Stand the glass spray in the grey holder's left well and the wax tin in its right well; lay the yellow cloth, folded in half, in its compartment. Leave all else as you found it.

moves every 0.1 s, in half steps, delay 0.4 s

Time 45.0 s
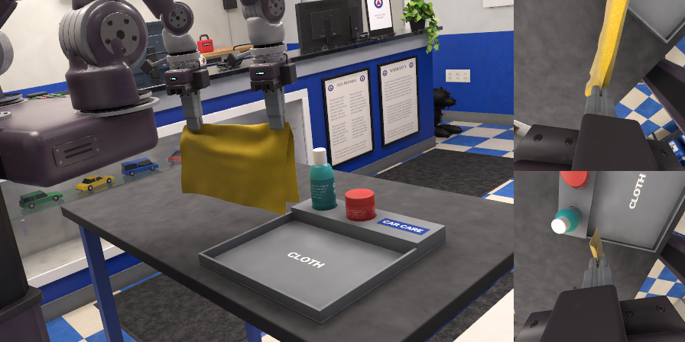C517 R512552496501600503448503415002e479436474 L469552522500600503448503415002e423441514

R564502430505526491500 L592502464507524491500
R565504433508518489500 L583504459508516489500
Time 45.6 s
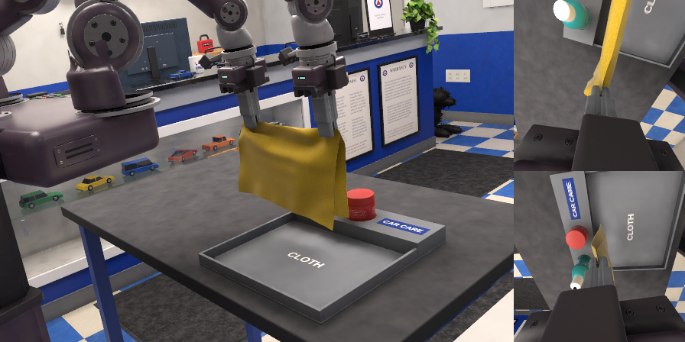C517 R531554475508599508427511432002e489438460 L497553512507599509427511433002e436456505

R530502473505502491500 L533504479505502491500
R514498488 L513500492503500493500
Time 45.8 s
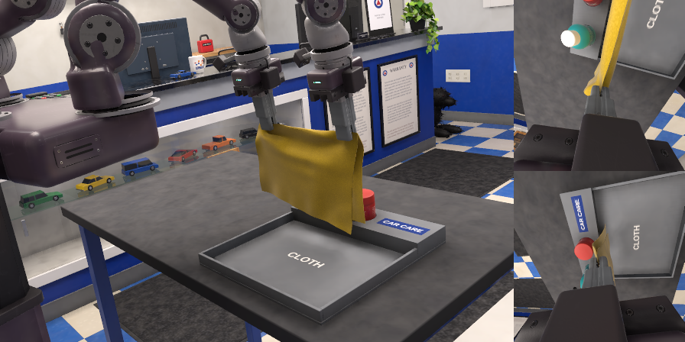C517 R541554467514598514426520436002e491440455 L507554505513598514426519436002e439461501

hold
L496498501
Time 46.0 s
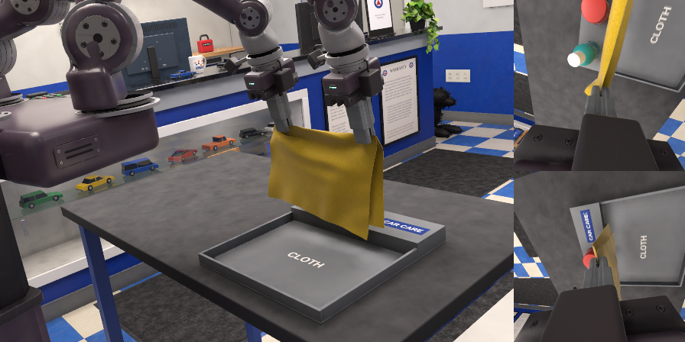C517 R544555464517597516426523437002e493442452 L512555502516597516426523437002e441465498

L496498501500500500500
hold
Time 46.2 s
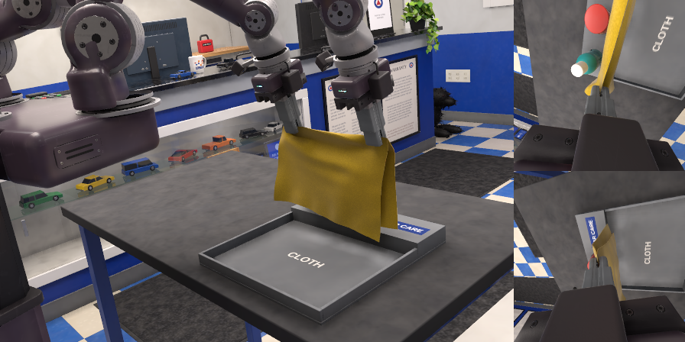C517 R547555463519597516426525437002e494443451 L514555501519597517426525438002e442467497

hold
hold
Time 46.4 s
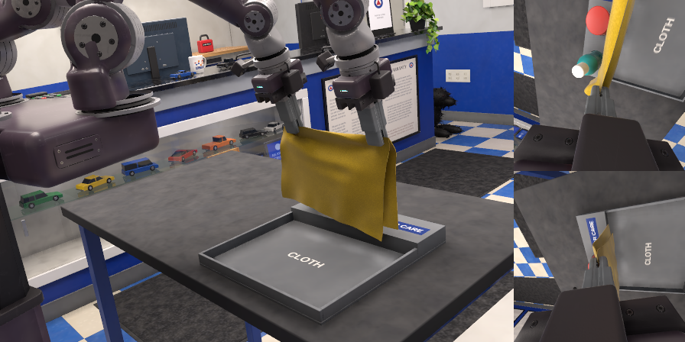C517 R547555463519597516426525437002e494443451 L514555501519597517426526438002e441466497

hold
R494498501 L494498501
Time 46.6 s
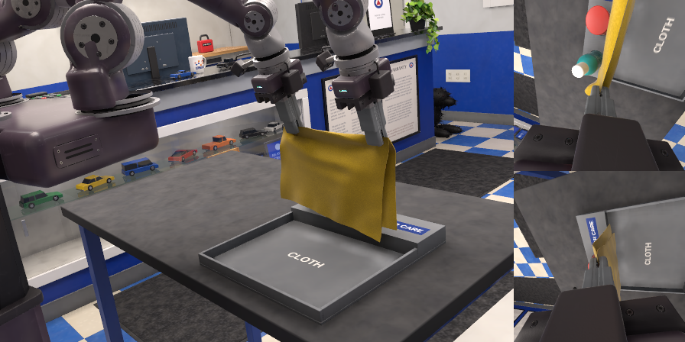C517 R547555463519597516426525437002e494443451 L514555501519597517426526438002e442467497

R494498501 L494498501
L494498501
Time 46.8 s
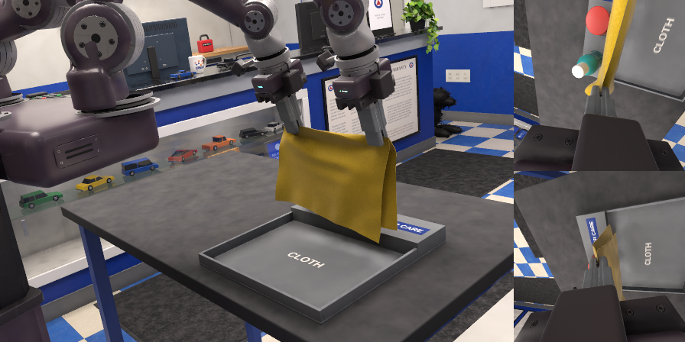C517 R547555463519597516426525437002e494443451 L514555501519597517426526438002e442467497

L496498501
hold
